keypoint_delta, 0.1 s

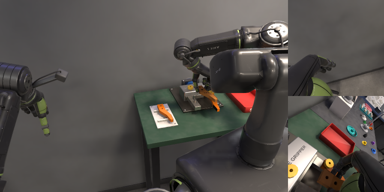R 231 436 750, -1 100 0, 99 1 17, 23, tips 15 28 124, 23 65 125, 6 65 125, -10 41 58, -21 40 53. L -332 363 477, 0 100 0, 46 0 -89, 96, tips 15 12 123, 21 -106 124, 4 -106 125, -13 -107 122, -28 -104 102. Base. Camera 545, -3 52 85, 100 6 0

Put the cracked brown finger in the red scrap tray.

R546499513515501503486501498t501519495i499491497m500491496r500501498l500501499 L501499501 B500500500
